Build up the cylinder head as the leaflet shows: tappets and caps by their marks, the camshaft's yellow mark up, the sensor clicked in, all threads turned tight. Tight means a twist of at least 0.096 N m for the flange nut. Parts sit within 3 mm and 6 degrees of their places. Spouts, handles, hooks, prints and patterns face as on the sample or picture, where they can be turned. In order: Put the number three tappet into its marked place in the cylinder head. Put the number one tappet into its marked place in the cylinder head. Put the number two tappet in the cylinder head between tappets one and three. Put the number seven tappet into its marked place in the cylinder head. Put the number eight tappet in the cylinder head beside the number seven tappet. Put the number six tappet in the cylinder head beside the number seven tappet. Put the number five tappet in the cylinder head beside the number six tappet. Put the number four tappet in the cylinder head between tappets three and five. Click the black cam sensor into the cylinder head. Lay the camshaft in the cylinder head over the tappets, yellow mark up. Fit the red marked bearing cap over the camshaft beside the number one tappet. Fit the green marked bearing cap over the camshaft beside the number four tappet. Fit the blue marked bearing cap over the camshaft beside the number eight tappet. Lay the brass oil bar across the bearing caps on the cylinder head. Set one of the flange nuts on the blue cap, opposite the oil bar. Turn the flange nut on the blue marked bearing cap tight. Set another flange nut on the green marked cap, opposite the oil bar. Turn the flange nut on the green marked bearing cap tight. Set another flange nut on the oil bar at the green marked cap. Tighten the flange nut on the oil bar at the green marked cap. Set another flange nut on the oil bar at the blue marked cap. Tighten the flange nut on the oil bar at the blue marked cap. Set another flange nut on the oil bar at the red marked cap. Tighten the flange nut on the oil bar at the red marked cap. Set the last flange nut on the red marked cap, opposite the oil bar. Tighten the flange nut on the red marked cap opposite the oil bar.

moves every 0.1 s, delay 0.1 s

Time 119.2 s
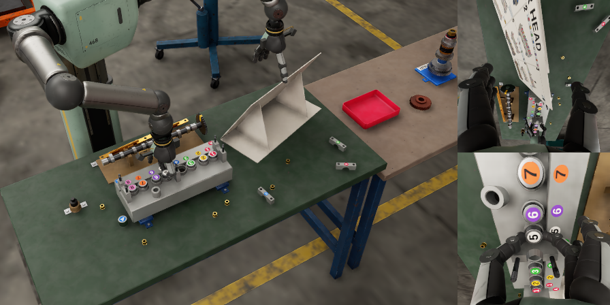C545 R444829552497600500446498584024t500478645i523578645m500520647r477578645e384720528 L537775628500600500552500415126t500576645i523426647m500426647r477426647e500684693

Rt500509497m500484494
R498501500t500503499m500494498
Rt500499500m500501500
hold
Rm500501500
Rt500499500
Rt500497500m500502500
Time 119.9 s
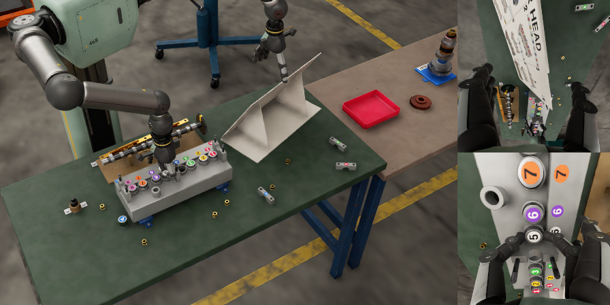C545 R444830552497600500446498584028t500477645i523578645m500522647r477578645e384720528 L537775628500600500552500415126t500576645i523426647m500426647r477426647e500684693

Rt500492500i500508496m500507500r500508496
Rt500490500i500514493m500511500r500515491
Rt500491500i500514492r500519488
Ri500513491r500515490
Rt500501500i500513490m500499500r500512491
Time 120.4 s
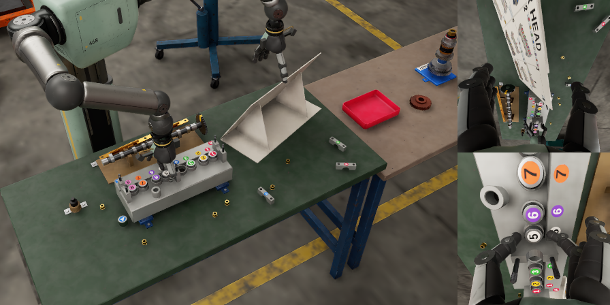C545 R444830552497600500446498584045t500468645i523589639m500531647r477590638e384720528 L537775628500600500552500415126t500576645i523426647m500426647r477426647e500684693

R497495499t500505500m500494500
R495486498
R488476491t500505499m500492498r500501499
R477469480500498499500t500517495i500496503m500475491r500496503
R467468470500496498500t500505499i500501500m500493498r500501500
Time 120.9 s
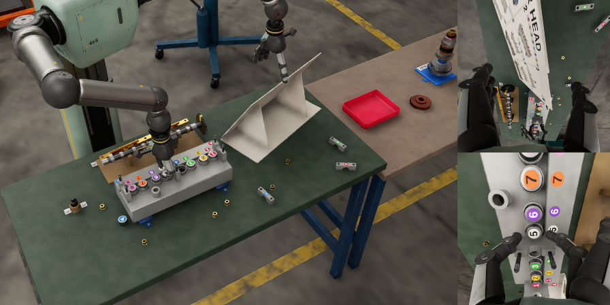C545 R442824550497600500446498584038t500471645i523602630m500527647r477602630e381716526 L537775628500600500552500415126t500576645i523426647m500426647r477426647e500684693

R460469464501495498500t500498501m500506502e459479487
R457474461501494498500e455482489
R456480459501494497500e452489491
R458494462501494498500m500503501
R462509466500494498500m500501500
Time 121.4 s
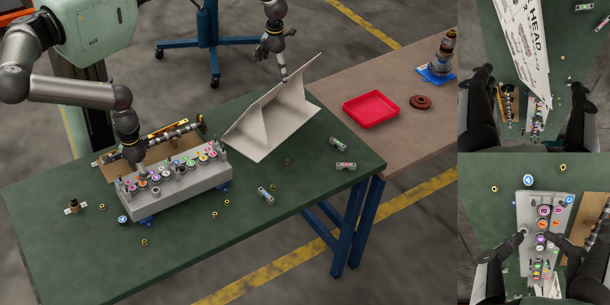C545 R422809531502600502438500579035t500473645i523603629m500526646r477603629e351706518 L537775628500600500552500415126t500576645i523426647m500426647r477426647e500685693

R470529472500494498500
R478547480500494497500
R487554488500494497500
R493555494500495498500e514534497
R497545498
